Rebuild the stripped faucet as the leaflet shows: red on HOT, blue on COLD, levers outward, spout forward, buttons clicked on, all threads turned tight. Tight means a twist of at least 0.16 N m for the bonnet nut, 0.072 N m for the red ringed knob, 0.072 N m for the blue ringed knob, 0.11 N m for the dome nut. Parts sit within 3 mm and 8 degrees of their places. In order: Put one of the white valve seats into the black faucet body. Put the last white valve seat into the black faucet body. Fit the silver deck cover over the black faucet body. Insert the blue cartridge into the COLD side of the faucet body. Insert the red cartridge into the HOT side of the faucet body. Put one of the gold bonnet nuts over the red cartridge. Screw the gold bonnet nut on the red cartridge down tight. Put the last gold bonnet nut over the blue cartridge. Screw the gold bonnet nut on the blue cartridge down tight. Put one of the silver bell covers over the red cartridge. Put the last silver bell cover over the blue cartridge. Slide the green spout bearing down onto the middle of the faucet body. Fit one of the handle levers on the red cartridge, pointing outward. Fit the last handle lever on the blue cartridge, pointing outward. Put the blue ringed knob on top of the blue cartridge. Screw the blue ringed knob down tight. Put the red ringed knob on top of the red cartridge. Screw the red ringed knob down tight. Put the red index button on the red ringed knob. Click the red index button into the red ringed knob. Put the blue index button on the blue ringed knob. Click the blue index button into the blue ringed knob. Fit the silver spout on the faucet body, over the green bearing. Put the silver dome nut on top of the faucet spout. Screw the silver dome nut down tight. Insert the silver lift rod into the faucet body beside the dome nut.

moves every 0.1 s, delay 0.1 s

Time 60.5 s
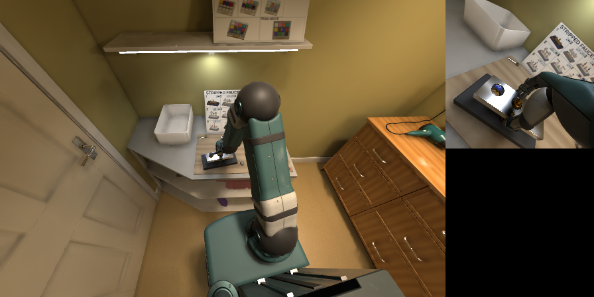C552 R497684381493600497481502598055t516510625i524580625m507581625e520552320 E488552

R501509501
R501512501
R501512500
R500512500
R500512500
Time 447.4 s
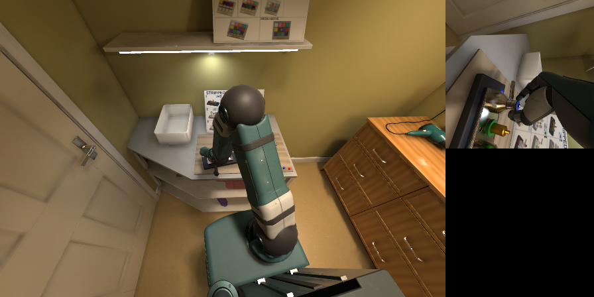C552 R484679379523573564407498535014t515526624i515568626m507543574e510553317 E488552

R500500499506497498500
hold
hold
R500500501498501500500t500505500i500492499
R501500500497502501500
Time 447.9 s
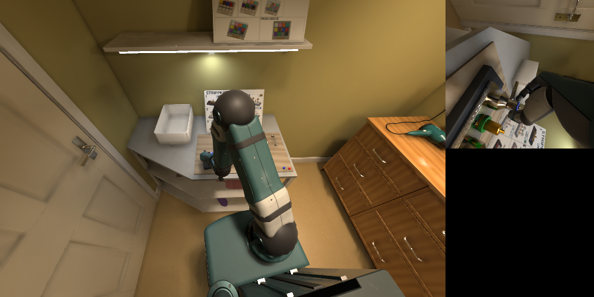C552 R484679378521560578403500526014t515527624i515567626m507543574e508557320 E488552

R501500500497502501500t500505500i501493500
R500500500496502501500t500501500i500498500
R500499501495503501500t501505499i501493498m500500499
R500499502491505503500t502510497i502489496m500500497
R500497505478515510500t501513496i502487495
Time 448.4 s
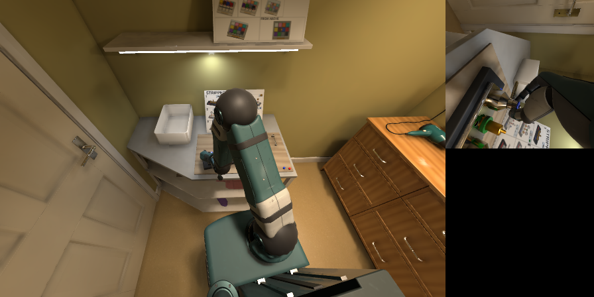C552 R484679379522566572404500530008t515530625i515562626m507543574e510554318 E488552

R500496507466527516500t501512496m500500497
R502496507464535521500t502513496i502487496m500500497
R503497507469540524500m500500497
R504498505476544527500m500500497
R505499504481546529500
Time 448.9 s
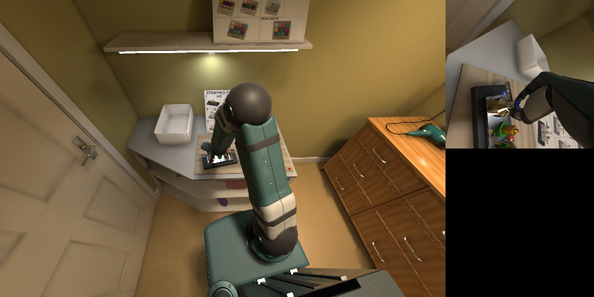C552 R484678380519596520430499571006t515531624i515561625m507543569e515549314 E488552

R506500502486546531500m500500497
R507501500491545533500
R507502498497543536500m500500497
R507504497503540540500
R506506496510535543500
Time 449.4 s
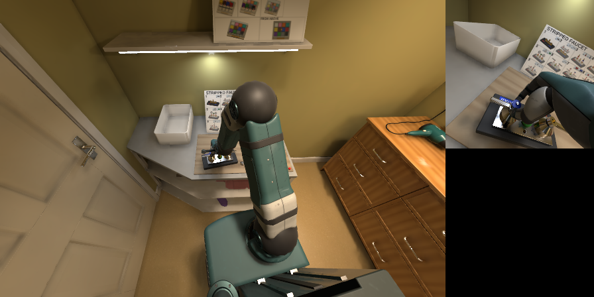C552 R485678380466594503505499600006t514531624i515561625m507544565e517550316 E488552

R506506495513528543500m500501498
R504504496510516529500
hold
R501500499502501502500
R500500500
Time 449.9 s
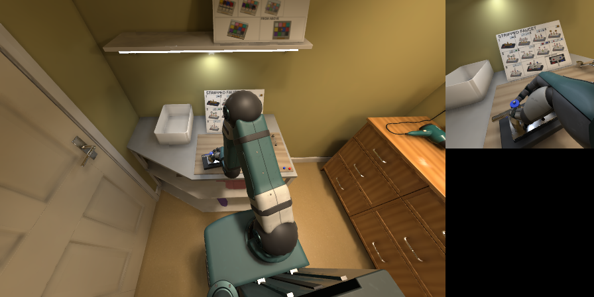C552 R486679379428560536545500589007t515531624i515561625m507545563e514563329 E488552

hold
Rt501510498i501490497
Rt500503499i500496499
Rt500499500i500501500
Rt500497500i500503500
Rt500496500i500504500
hold
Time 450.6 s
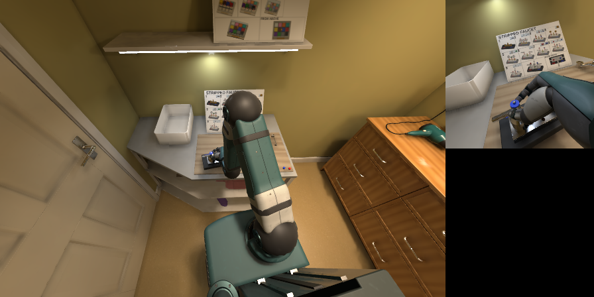C552 R486679379428559536545500589010t515529624i515563626m507545563e514563329 E488552

Rt501500500i500503500m500500502
Rm500499506
Rt500501500m499500507
Rm499500506
Rt500499500
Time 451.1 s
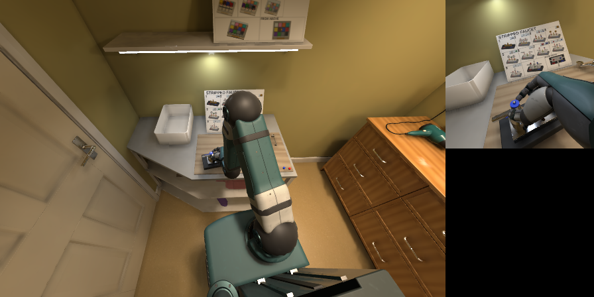C552 R486679379428559536545500589013t515527624i515567626m506544569e514563329 E488552

Rm500500502
Rm500500502
Rm500500502
Rm500500502
Rm500500502
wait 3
R500499500499498497500
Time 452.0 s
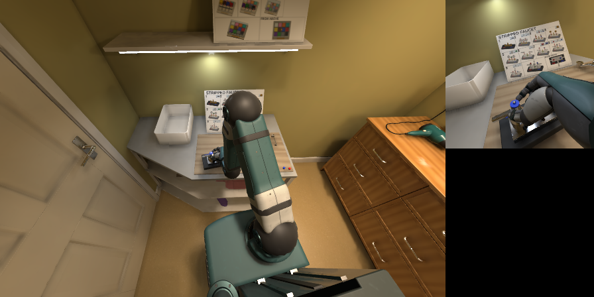C552 R486679379428559536545500589014t515526624i515567626m506544574e514563329 E488552

R497497503493489480500
R495496505487477462500
R494494504489467455500
R495494503494461456500
R494496502500456460500
